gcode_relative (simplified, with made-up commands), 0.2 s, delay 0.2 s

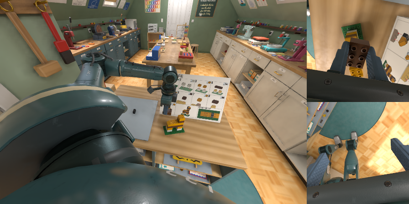R 379 -263 316, 0 0 -100, 0 -100 0, 110. L 388 325 169, 0 0 -100, 82 57 0, 30. Base. Head 50 41. Camera 83 65 575, 48 58 -66, 77 -64 0

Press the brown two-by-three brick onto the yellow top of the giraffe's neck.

T2 G91 G1 X20.5 Y-20.1 Z2.8 A0.0 B0.1 C6.9 S0.0
